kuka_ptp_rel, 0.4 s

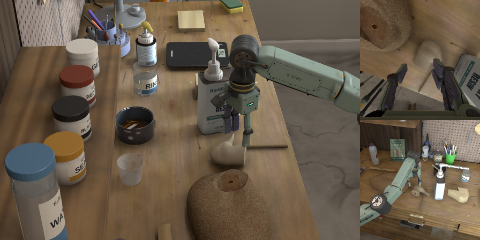R joints 63 107 -81 48 -83 108 -38, 736 -400 1011, 0 0 -100, 42 -91 0, 60. Torso joints 610. Base. Camera 971 848 1980, -5 -80 -59, -100 7 0

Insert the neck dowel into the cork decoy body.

PTP_REL {A1 6.75, A2 -2.16, A3 -1.32, A4 0.56, A5 -0.67, A6 -2.44, A7 16.11}
